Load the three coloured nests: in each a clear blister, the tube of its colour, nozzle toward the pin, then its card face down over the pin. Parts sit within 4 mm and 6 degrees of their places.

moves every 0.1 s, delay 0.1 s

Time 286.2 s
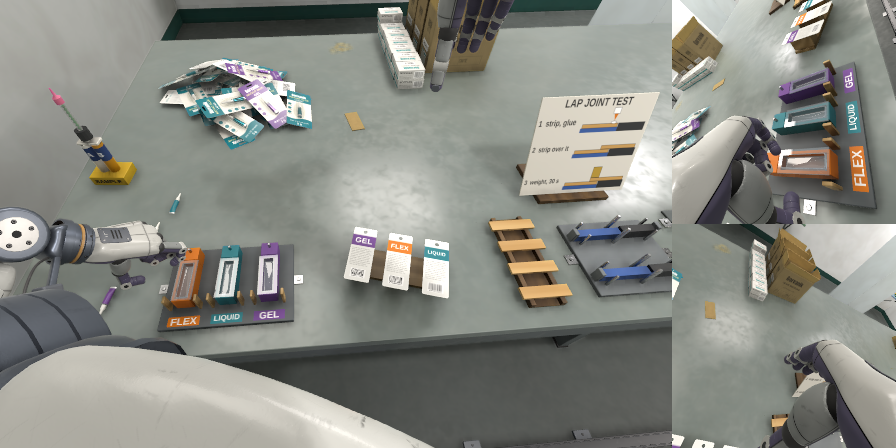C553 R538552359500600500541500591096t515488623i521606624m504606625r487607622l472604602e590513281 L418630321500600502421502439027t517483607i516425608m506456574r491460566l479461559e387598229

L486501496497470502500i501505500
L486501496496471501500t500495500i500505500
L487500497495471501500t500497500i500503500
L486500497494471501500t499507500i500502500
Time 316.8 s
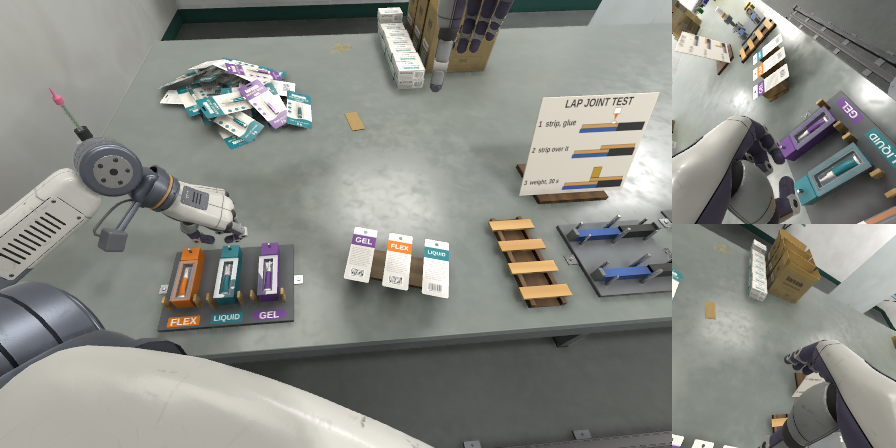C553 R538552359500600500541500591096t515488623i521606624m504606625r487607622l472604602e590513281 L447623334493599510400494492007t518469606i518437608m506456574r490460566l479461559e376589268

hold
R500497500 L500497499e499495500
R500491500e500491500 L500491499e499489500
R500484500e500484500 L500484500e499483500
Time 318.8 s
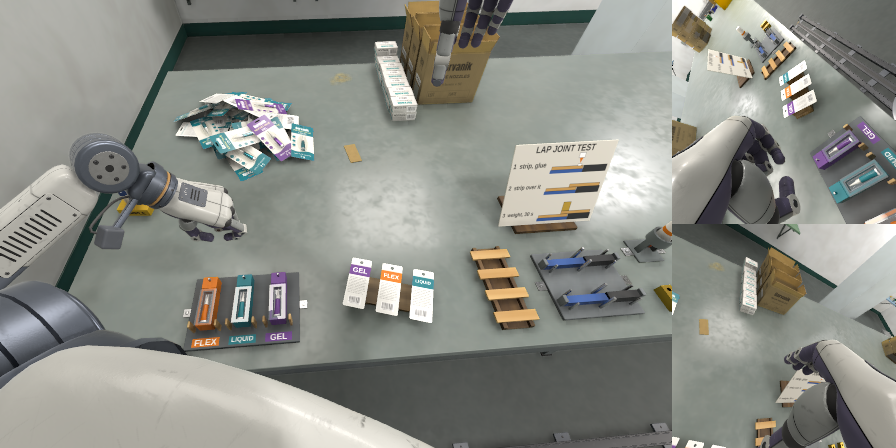C553 R538550359500600500541500591096t515488623i521606624m504606625r487607622l472604602e590512280 L447621334494599510400495492007t518469606i518437608m506456574r490460566l479461559e376588268

R500480500e500479500 L500480500e500479500
R500483500e501481501 L500483500e501480499
R500488500e502484501 L500488500e501483498
R500494500 L500494500
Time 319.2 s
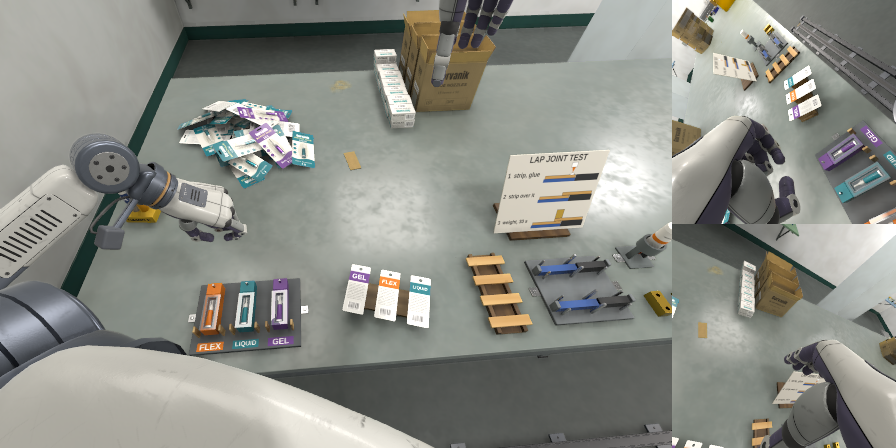C553 R538551359500600500541500591096t515488623i521606624m504606625r487607622l472604602e590512280 L447622334494599510400495492007t518469606i518437608m506456574r490460566l479461559e376588268

hold
hold
hold
hold
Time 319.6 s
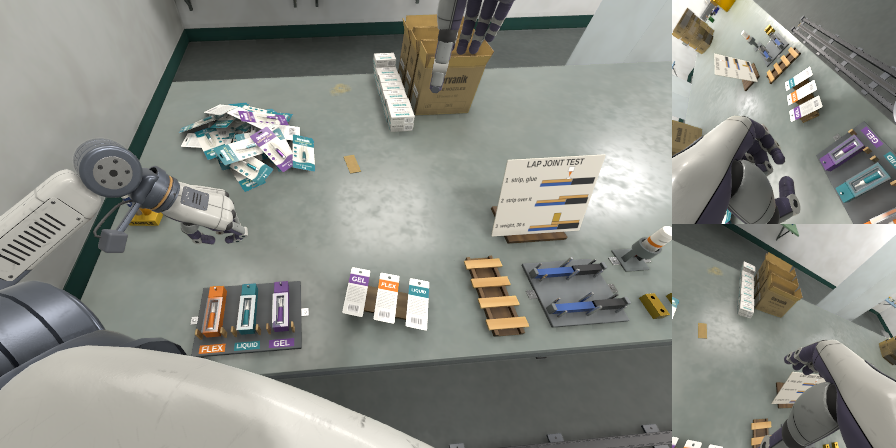C553 R538552359500600500541500591096t515488623i521606624m504606625r487607622l472604602e590513281 L447623334494599510400495492007t518469606i518437608m506456574r490460566l479461559e376589268

hold
Lt500501501i500499502m500500501
Lt500506508i499492510m499499507
Lt501519516i499478516m498489531
Lt499534516i502465514m499460547
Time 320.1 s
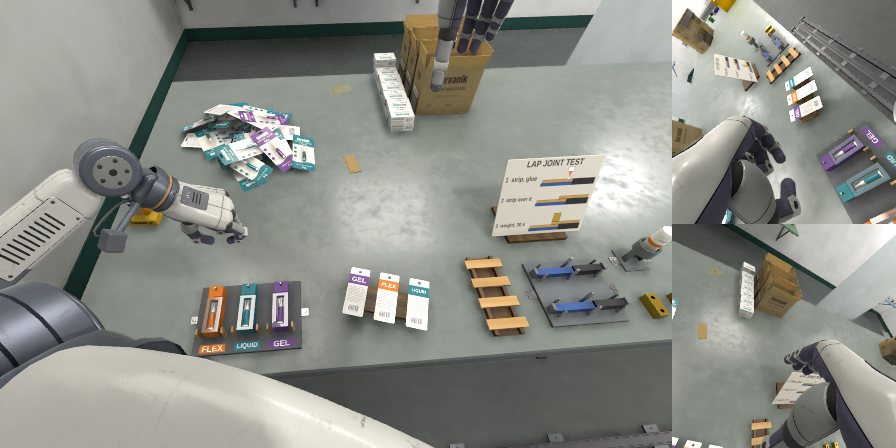C553 R538552359500600500541500591096t515488623i521606624m504606625r487607622l472604602e590513281 L447623334494599510400495492013t518472611i517432615m506456579r490460566l479461559e376589268

Lt498535509i505470507m500447542
Lt498525501i506481500m502450520
Lt498511498i505492498m502471503
Lt499504499m501487499
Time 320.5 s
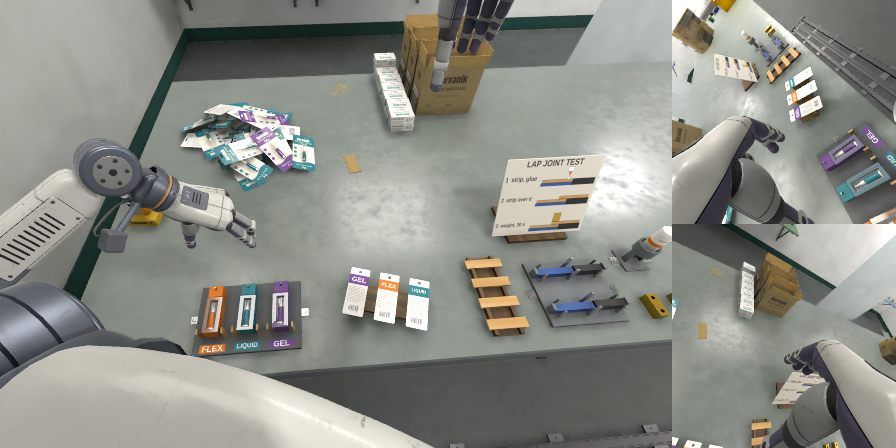C553 R538552359500600500541500591096t515488623i521606624m504606625r487607622l472604602e590513281 L447623334494599510400495492095t516510624i522396625m506402626r490460566l479461559e376589268

hold
hold
hold
hold
L505503498500504503500t500490501i500508500m500511500
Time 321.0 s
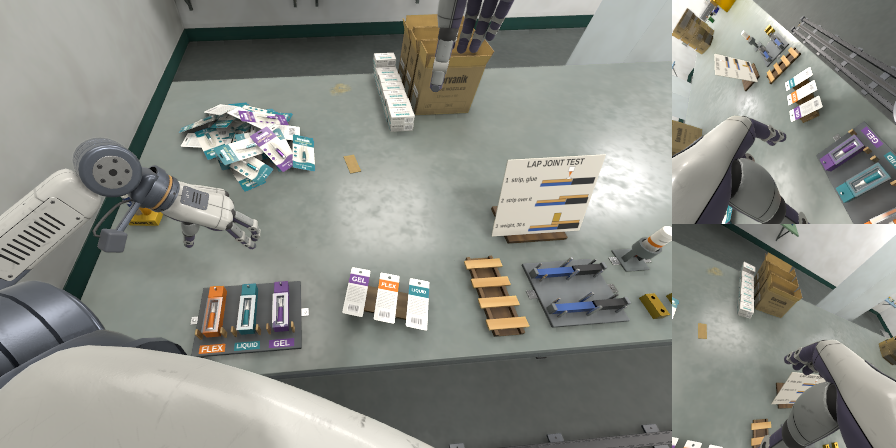C553 R538552359500600500541500591096t515488623i521606624m504606625r487607622l472604602e590513281 L447623334494599510400495492096t515512623i523398626m506394625r490460566l479461559e376589268

L512508496499509506500t500489501i500509500m500512500
L521514494499516509500t500486501i500509500m500512500
L526519492500521512500t500488500i500508499m500512500e503480547
L528521490501523513500t500487500i500510500m500512500e514499545
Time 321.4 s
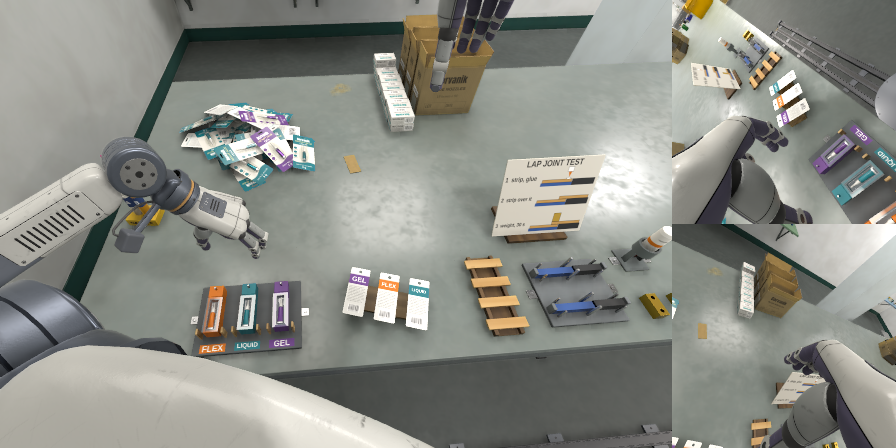C553 R538552359500600500541500591096t515488623i521606624m504606625r487607622l472604602e590513281 L452627332487598511401486508077t515499624i523408626m506407625r490460566l479461559e375584276

L528520489502523513500t500487500i500510500m500512500e524520538
L530521487503524513500t500488500i500511500m500512500e533533533
L531523486504526514500t500490500i500511500m500512500e539538530
L533523486506527514500t500491500i500512500m500512500
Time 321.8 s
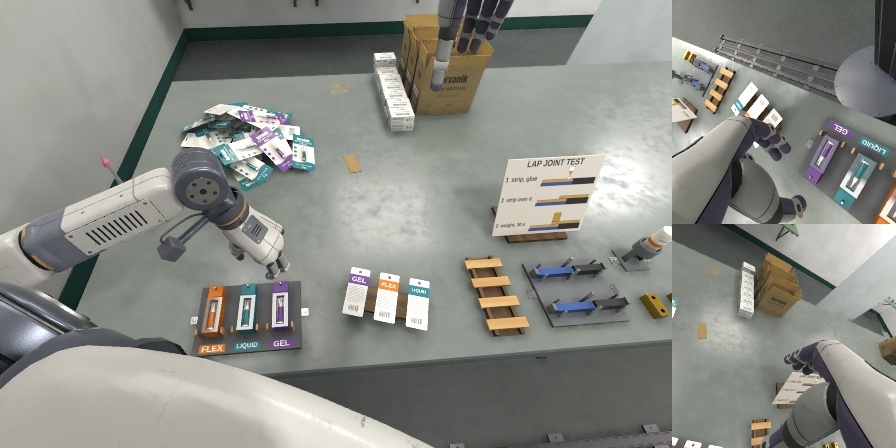C553 R538552359500600500541500591096t515488623i521606624m504606625r487607622l472604602e590513281 L463635328473594521413467537047t515484624i523421626m506422625r490460566l479461559e383589292

L533524486507527514500t500491500i500513500m500512500
L533524485508527513500t500490500i500512500m500511500
L531524485509527512500t500490500i500507500m500505500
L530524485511527510500t500496500i500504500m500503500
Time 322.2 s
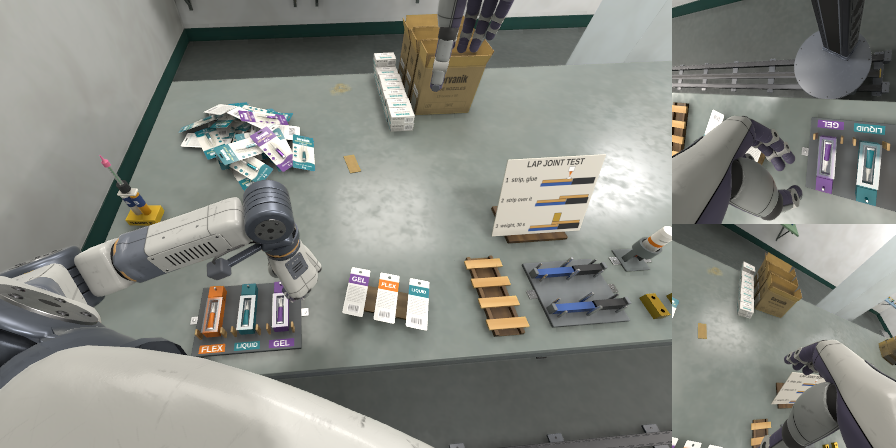C553 R538552359500600500541500591096t515488623i521606624m504606625r487607622l472604602e590513280 L476645323468585542440448561021t515473625i523436626m506437626r490460566l479461559e400603301

L530524484512526509500t500499500
L530525484513526508500t500497499i500503499m500503499
L529524485513526507500t500498500i500501500m500501500
L528525486514527506500
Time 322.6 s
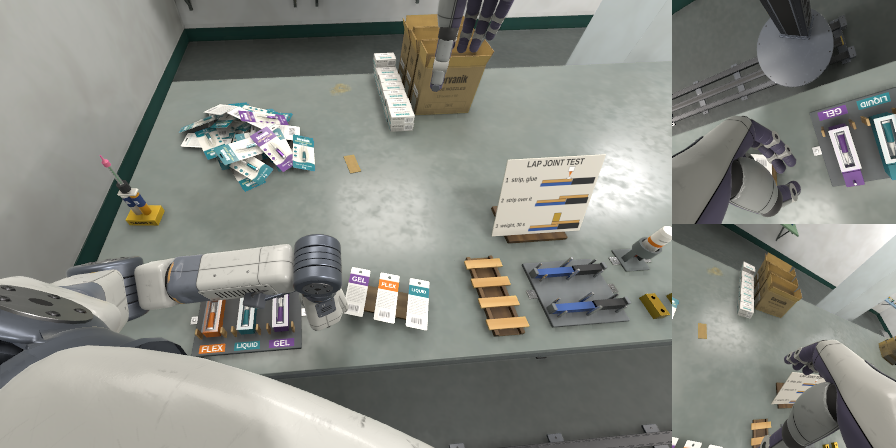C553 R538552359500600500541500591096t515488623i521606624m504606625r487607622l472604602e590513281 L488654318477572566472431566014t515468624i523439625m506439625r490460566l479461559e415611303

L528525487514527505500i500499500
L528527487515527503500
L528529488515527501500e514511490
L524536492513523500500e509511488
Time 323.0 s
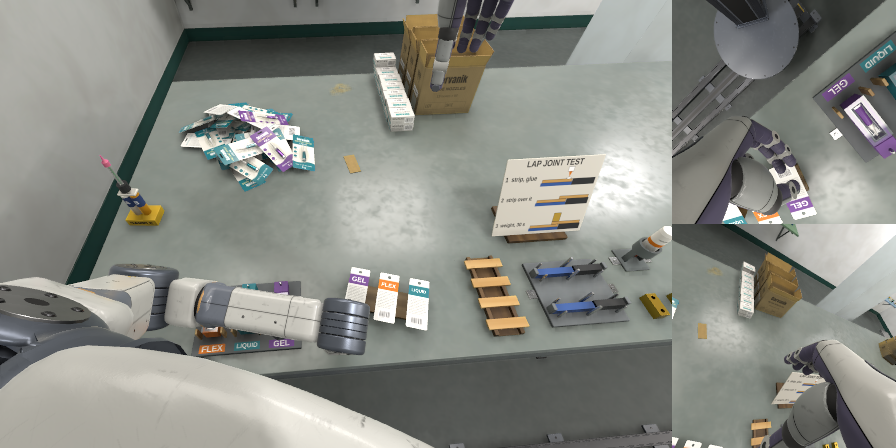C553 R538552359500600500541500591096t515488623i521606624m504606625r487607622l472604602e590513281 L500664314501556583500417556014t515468625i523439625m506439625r490460566l479461559e424616303

L518545498509517500500
L511545504505510499500
L505536506502505499500
L501522505
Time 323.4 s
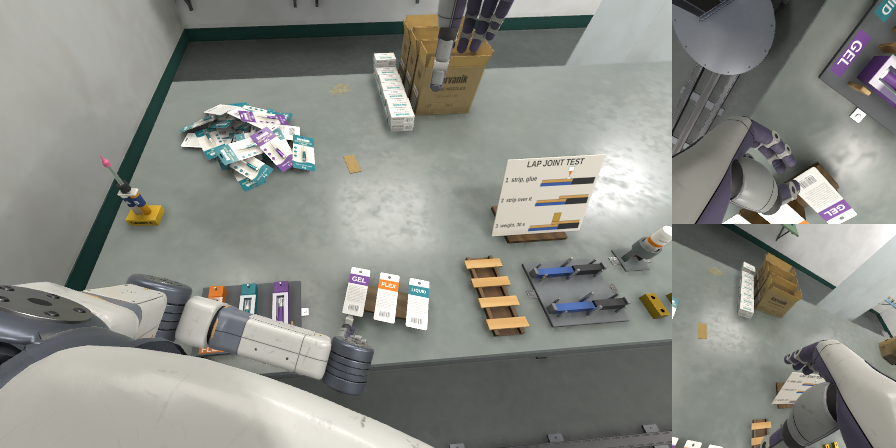C553 R538552359500600500541500591096t515488623i521606624m504606625r487607622l472604602e590513281 L508680313519545587510411544014t515468625i523439625m506439625r490460566l479461559e428620300

L500509503
hold
hold
hold
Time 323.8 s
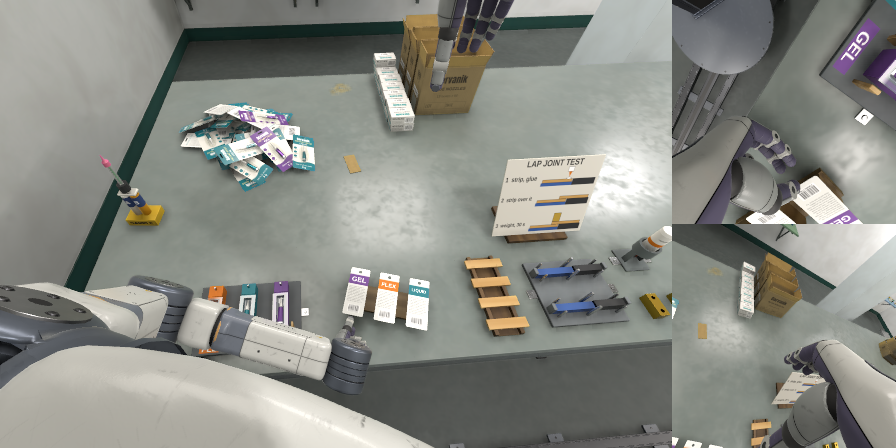C553 R538552359500600500541500591096t515488623i521606624m504606625r487607622l472604602e590513281 L508684314520545587510411544014t515468625i523439625m506439625r490460566l479461559e428620299

L501502504
L502503509500499500500
L504503514
L505502515
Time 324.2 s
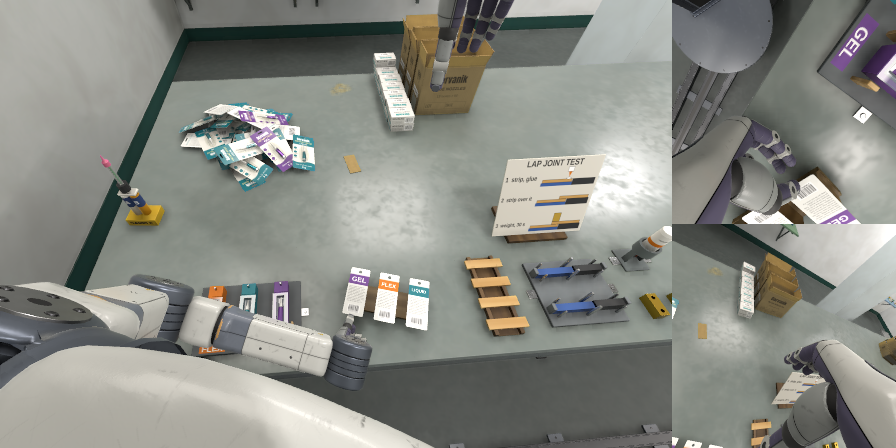C553 R538552359500600500541500591096t515488623i521606624m504606625r487607622l472604602e590513281 L508684317519545587510411544014t515468625i523439625m506439625r490460566l479461559e429620299

L504501514
L502501510
L501500506
hold
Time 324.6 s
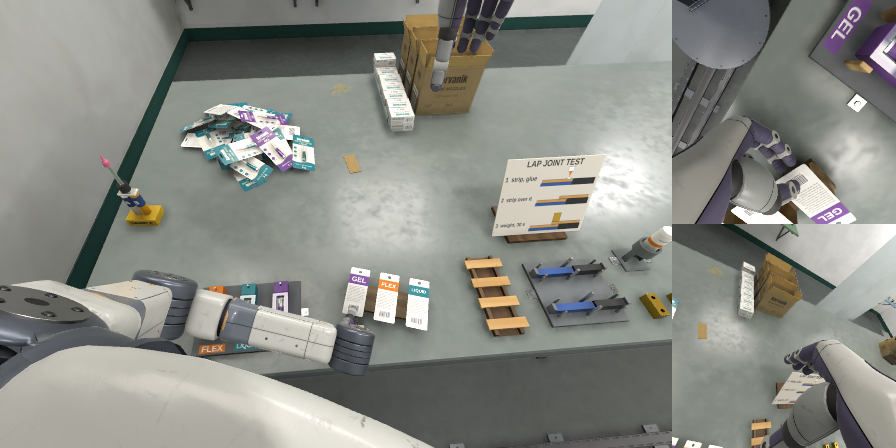C553 R538552359500600500541500591096t515488623i521606624m504606625r487607622l472604602e590513281 L510685321519545587510411544014t515468625i523439625m506439625r490460566l479461559e430619301

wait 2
Lt500494500i500505500m500505500
hold
Lt500494500i500505500m500506500
Lt500494500i500505500m500506500
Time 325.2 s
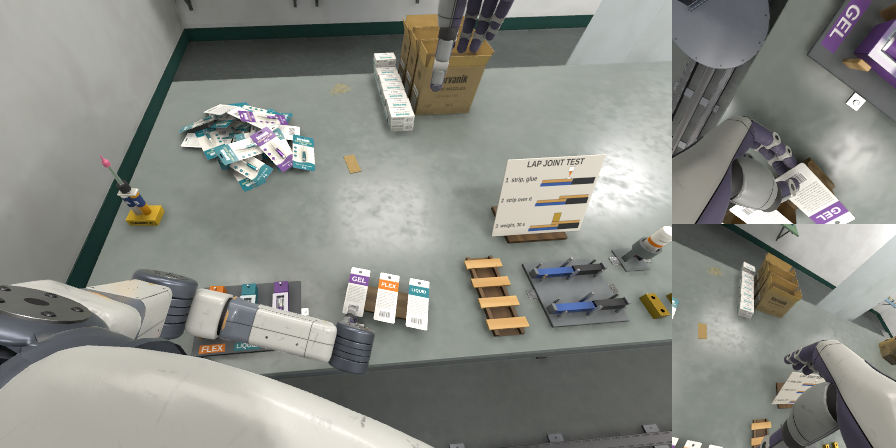C553 R538552359500600500541500591096t515488623i521606624m504606625r487607622l472604602e590513281 L510685322519545587510411544007t515464625i523442626m506442626r490460566l479461559e430619302

Lt500495500i500505500m500506500
Lt500498500m500502500
Lt500494498i500502499m500502498
Lt501490496i499502498m499503497r500500497l500500497
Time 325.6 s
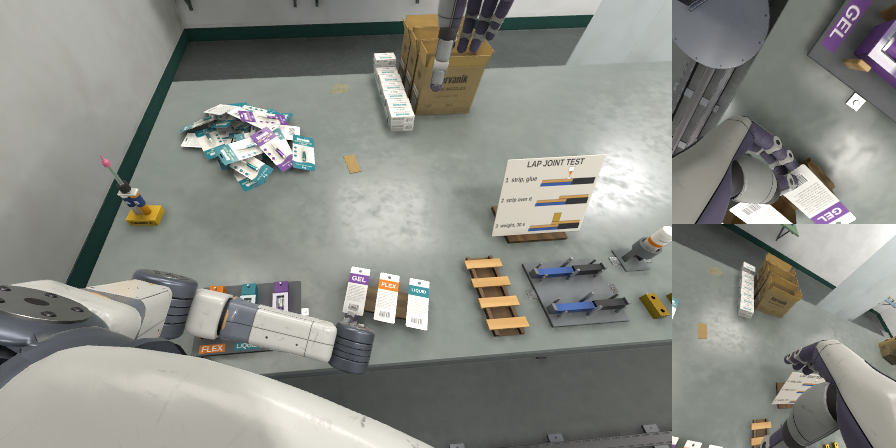C553 R538552359500600500541500591096t515488623i521606624m504606625r487607622l472604602e590513281 L510685322519545587510411544000t515461626i524446626m507447626r490460566l479461559e430619302

L500497500502500499500
L500492500504500499500t501490497i499504499m499505498r500500497l501500497
L500483499508500498500t501492498r500500497l501499498
L498476498512500497500i499505499l501499498
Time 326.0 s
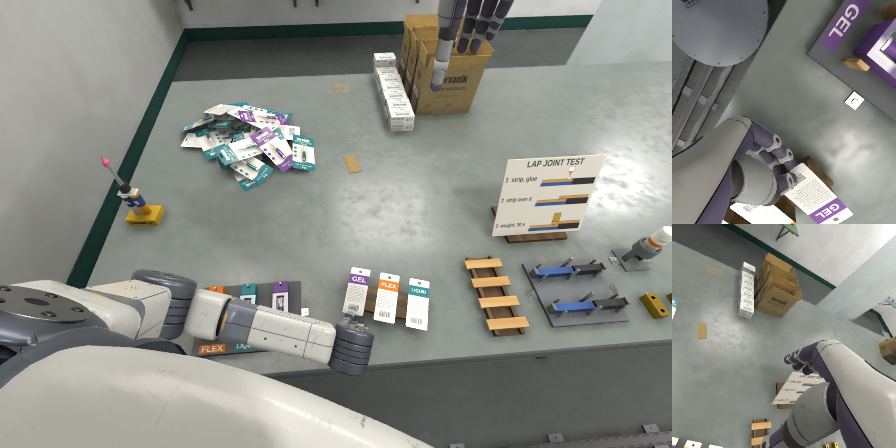C553 R538552359500600500541500591096t515488623i521606624m504606625r487607622l472604602e590513281 L510683322519543588509410542000t515459624i524445625m506447625r490460563l479461557e430619301

L486471494515497497500r500500497l500500498
L473470491515494498500t501491497l500500498
L461479487509492499500
L453489485503491500500r499499498l500499499
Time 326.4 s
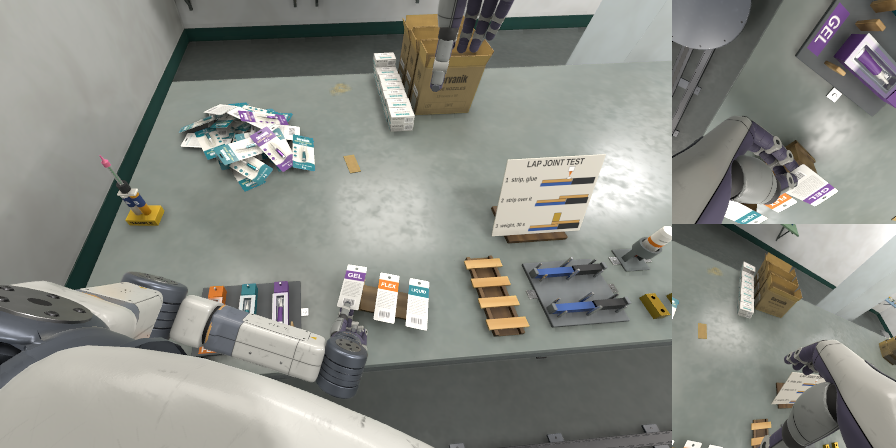C553 R538552359500600500541500591096t515488623i521606624m504606625r487607622l472604602e590513281 L505672320517526595505403526000t515460625i523447626m506448625r491460560l479460554e425619299

L448495485498489500500
L448496487496489500500
L449495490493489500500r500498499l500499499
L452494493491490500500
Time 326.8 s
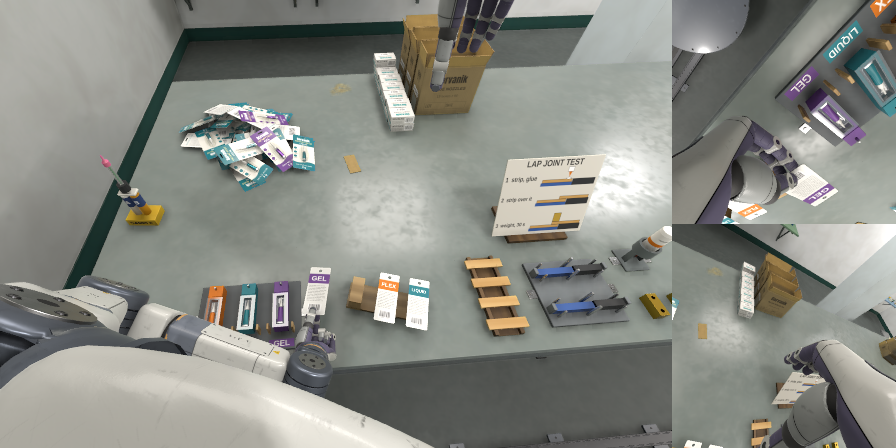C553 R538552359500600500541500591096t515488623i521606624m504606625r487607622l472604602e590513281 L485668315504526596501403526000t515459625i523447626m506448625r490459558l479459553e411614296

L462494497491492500500
L474496499494494500500
L487498500497497500500
hold
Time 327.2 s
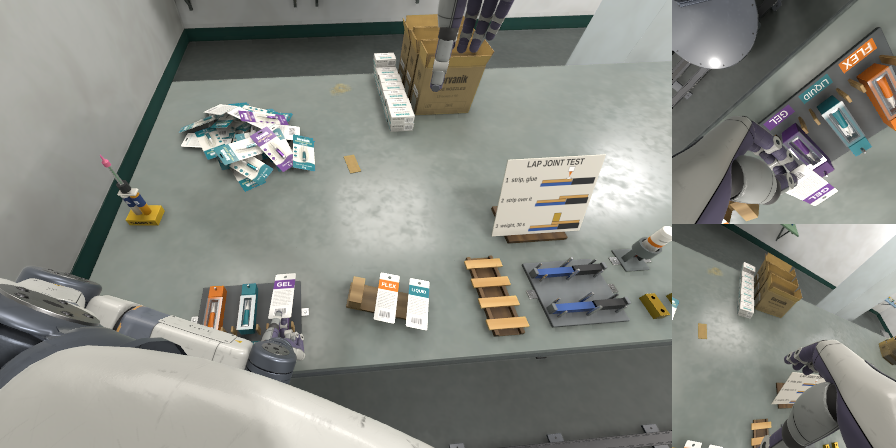C553 R538552359500600500541500591096t515488623i521606624m504606625r487607622l472604602e590513281 L469667313494537593497407537000t515459625i523447626m506448625r490458557l478459552e399605295

hold
hold
hold
L500505501500499502500
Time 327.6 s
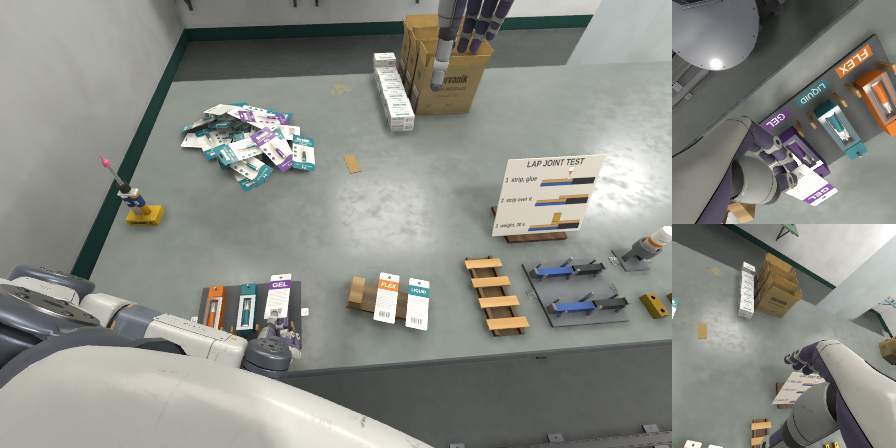C553 R538552359500600500541500591096t515488623i521606624m504606625r487607622l472604602e590513281 L467667313493538592497407537000t515459625i523447626m506448625r490458557l478459552e398605295

L500511501500498503500
L500516502500498503500
L500517502500498503500
L500518501t500491497m500503499
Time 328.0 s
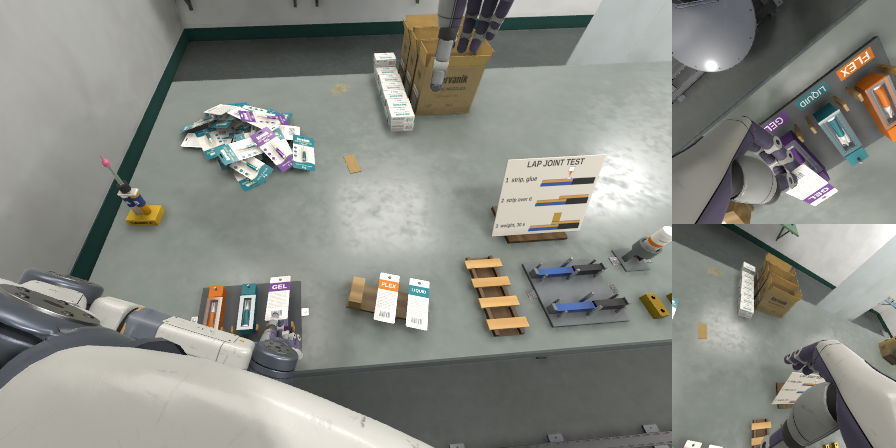C553 R538552359500600500541500591096t515488623i521606624m504606625r487607622l472604602e590513281 L467671313490537592499407537000t515459625i523447626m506448625r490458557l478459552e400607295

L500518500499499501500
L499518499
L500518498
L500517497
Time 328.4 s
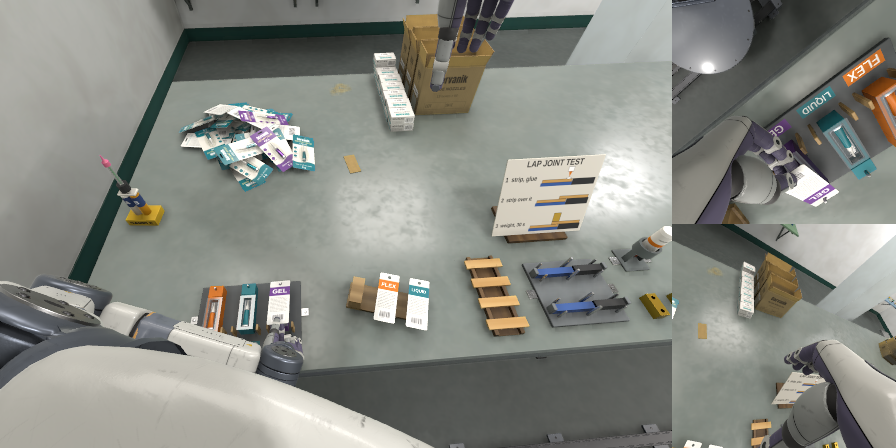C553 R538552359500600500541500591096t515488623i521606624m504606625r487607622l472604602e590513281 L467678313488537592500407538000t515459625i523447626m506447626r490458557l478459552e402609294

L500515498
L500513499
L501510500
L500506500
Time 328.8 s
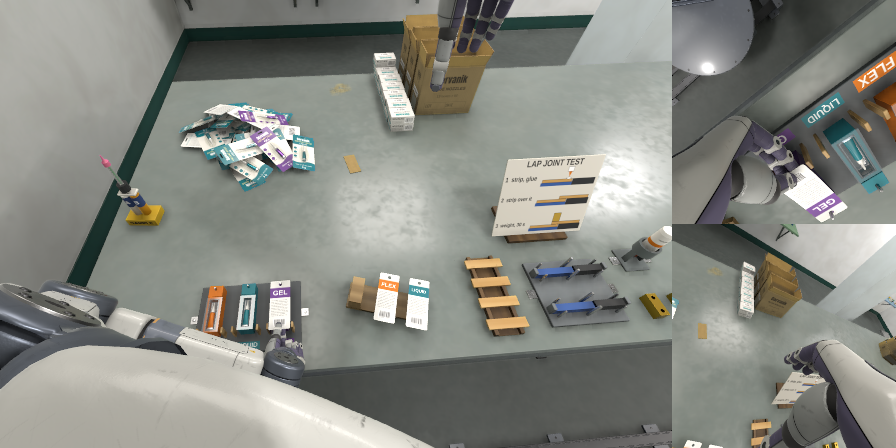C553 R538552359500600500541500591096t515488623i521606624m504606625r487607622l472604602e590513281 L467684313488538592500407538000t515459625i523447626m506447626r490458557l478459552e404611292

hold
hold
hold
Lt501493498m500502499
Lt500498500i500501500m500501500
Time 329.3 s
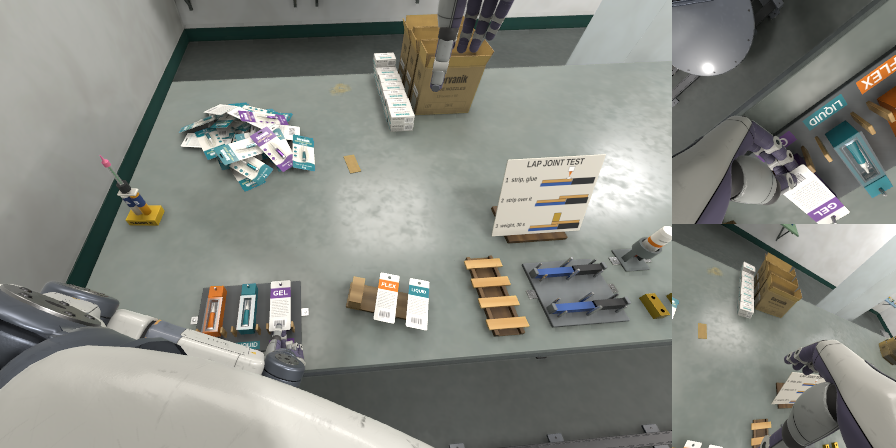C553 R538552359500600500541500591096t515488623i521606624m504606625r487607622l472604602e590513281 L467685312488538592500408538000t515460625i523447626m506447626r490458557l478459552e404612292

Lt500501500i500499500m500499500
Lt500503500i500497500m500497500
Lt500505500i500494500m500495500
Lt500508499i500492499m500491499r500502503l500501502
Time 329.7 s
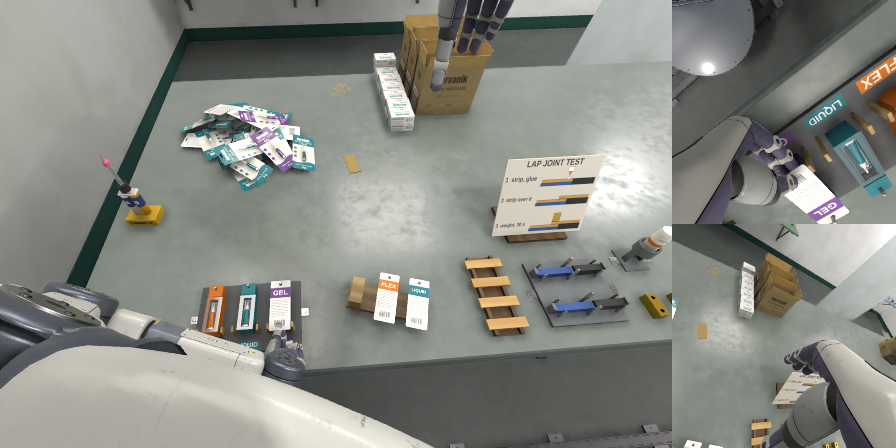C553 R538552359500600500541500591096t515488623i521606624m504606625r487607622l472604602e590513281 L467685312488538592500407538002t515462625i523445626m506445626r490458557l478459552e404612292

Lt500506500i500495500r500503504l501503503
Lm500496500r500501506l501502504
Lt500501500r500500505l501502503
Ll500500502
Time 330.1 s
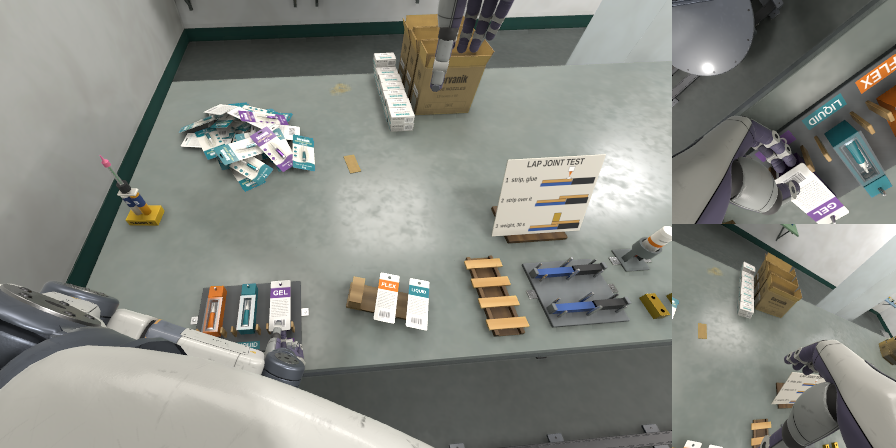C553 R538552359500600500541500591096t515488623i521606624m504606625r487607622l472604602e590513281 L467685313488538592500407538015t515469625i523438626m506438625r490460562l479461556e404612292

L500500499m500501500r500500502l500500502
L501500495t500499500r500500502
L502500489l500500502
L507497482
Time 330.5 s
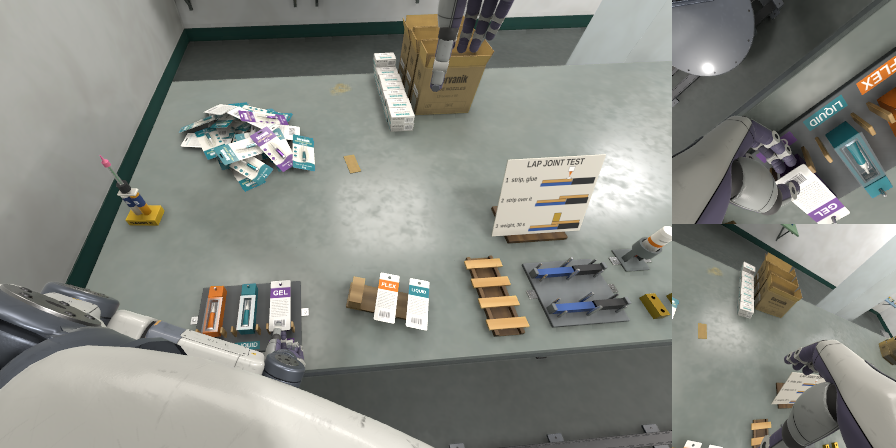C553 R538552359500600500541500591096t515488623i521606624m504606625r487607622l472604602e590513280 L467685311488538592500407538014t515468625i523439626m506439625r490460565l479461558e404612292

L514493479500501499500
L528485486499504499500
L539479496499505499500
L548479503499506499500
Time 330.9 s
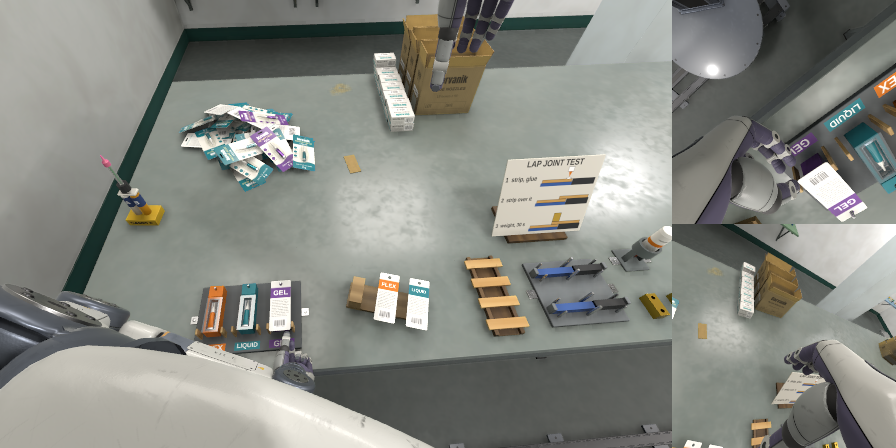C553 R538552359500600500541500591096t515488623i521606624m504606625r487607622l472604602e590513281 L475681305492538592501408539014t515467625i523439626m506439625r490460566l478461559e407615290

L552484504498506499500e538515510
L554490503498507500500
L555495500498507499500
L555499498498507499500
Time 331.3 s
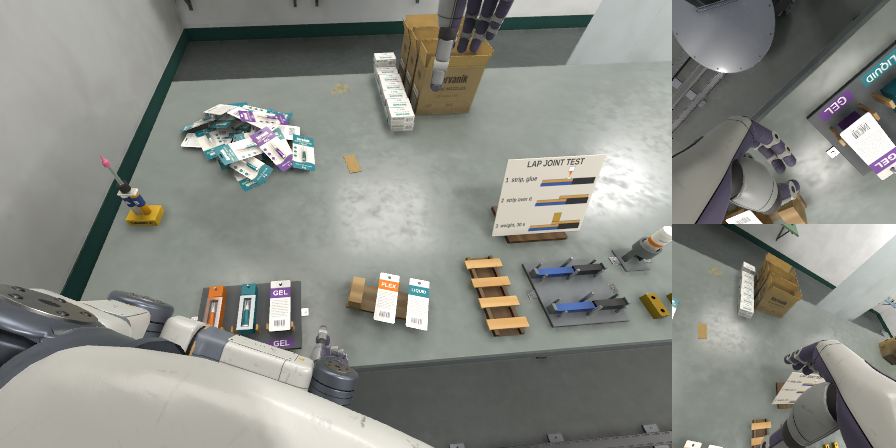C553 R538552359500600500541500591096t515488623i521606624m504606625r487607622l472604602e590513280 L496675306500541591503409541014t515467625i523439626m506439625r490460566l478461559e421621293

L554500498498507499500
L554500498498507499500
L555500498498507499500
L555500498498507499500
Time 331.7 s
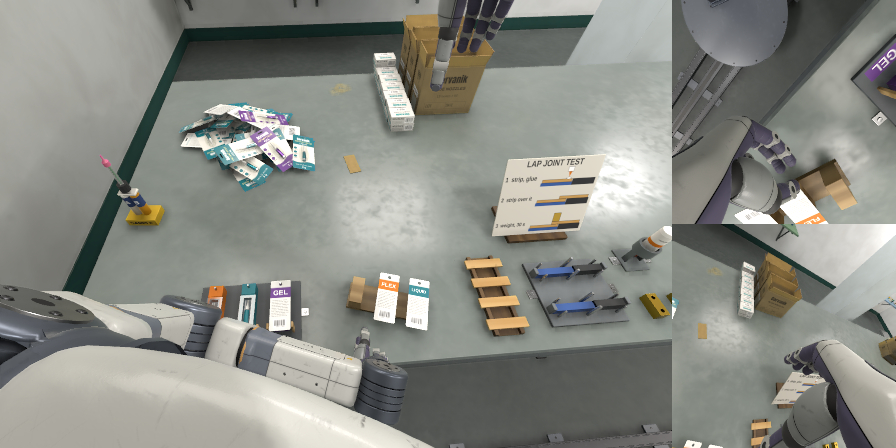C553 R538552359500600500541500591096t515488623i521606624m504606625r487607622l472604602e590513281 L518675305509543590506410542014t515467625i523439626m506439625r490460566l478461559e440626293

L554502498498507499500
L551508500498507499500
L545515502498506499500
L529519504499504499500
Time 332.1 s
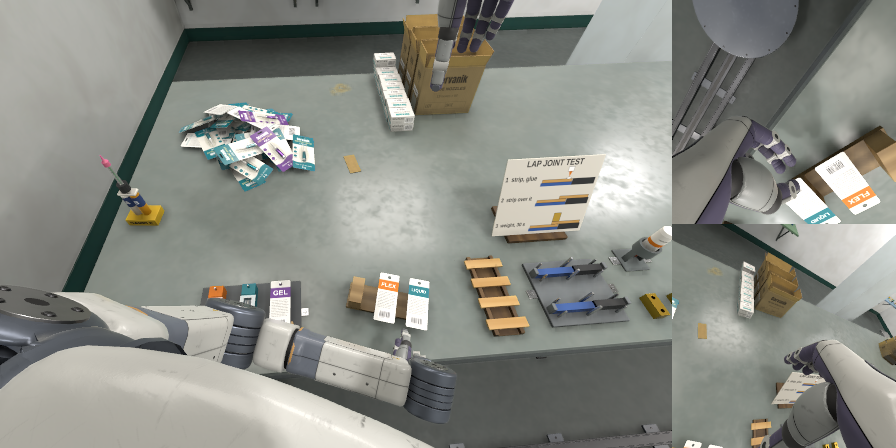C553 R538552359500600500541500591096t515488623i521606624m504606625r487607622l472604602e590513281 L539678305517545588509411544014t515467625i523439626m506439625r490460566l478461559e457626292

L512519504
L502512503
L499505501
hold
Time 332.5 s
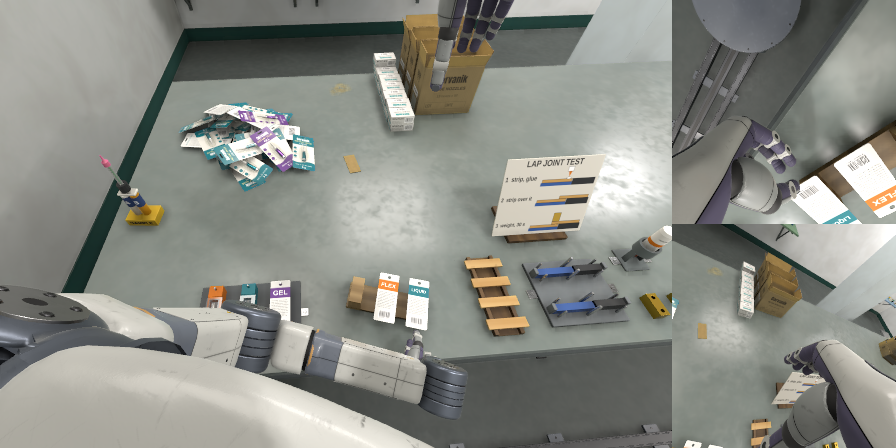C553 R538552359500600500541500591096t515488623i521606624m504606625r487607622l472604602e590513281 L545683306520545587510411544014t515467625i523439626m506439625r490460566l478461559e464626291

hold
hold
L502501504
L503503509
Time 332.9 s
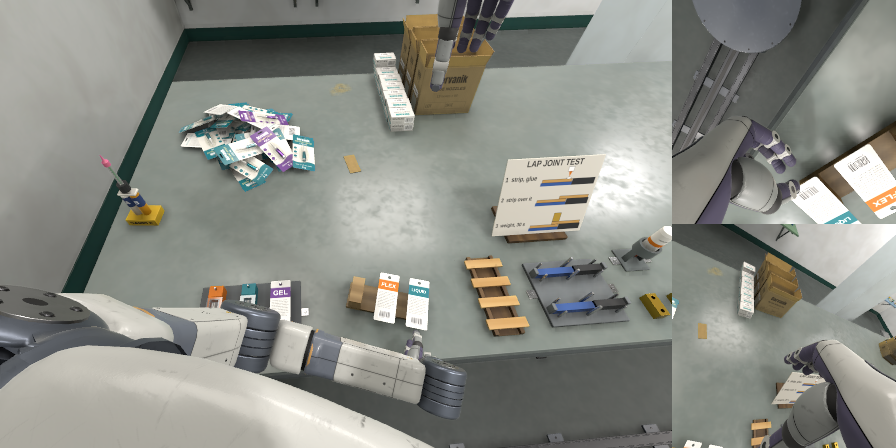C553 R538552359500600500541500591096t515488623i521606624m504606625r487607622l472604602e590513281 L545684306520545587510411544014t515467625i523439626m506439625r490460566l478461559e464626291

L505503514
L505502516
L504501515
L502501511
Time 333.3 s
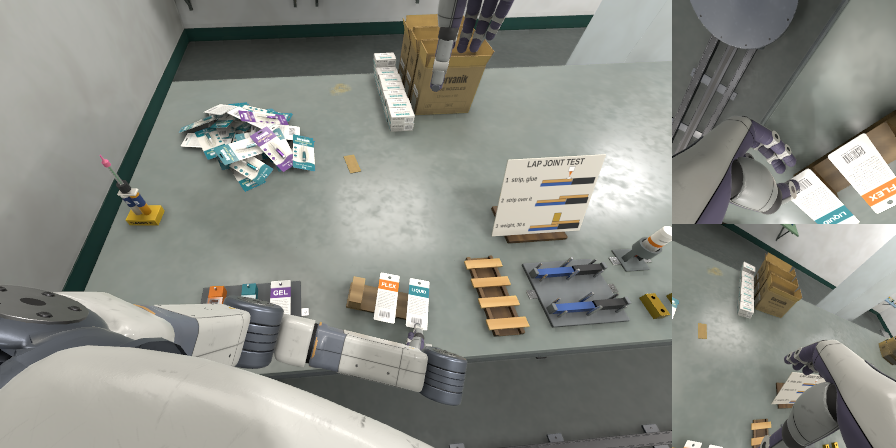C553 R538552359500600500541500591096t515488623i521606624m504606625r487607622l472604602e590513281 L547685311520545587510411544014t515467625i523439626m506439625r490460566l478461559e465625293

L501500506
hold
hold
hold
Lt500494500i500506500m500505500
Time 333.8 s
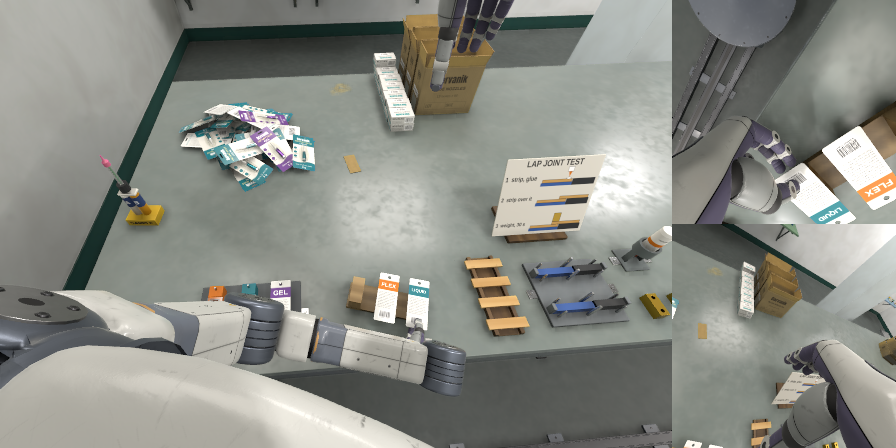C553 R538552359500600500541500591096t515488623i521606624m504606625r487607622l472604602e590513281 L547685313520545587510411544014t515467625i523439626m506439625r490460566l478461559e466624294

hold
Lt500494500i500507500m500505500
Lt500494500i500507500m500505500
Lt500495500m500505500
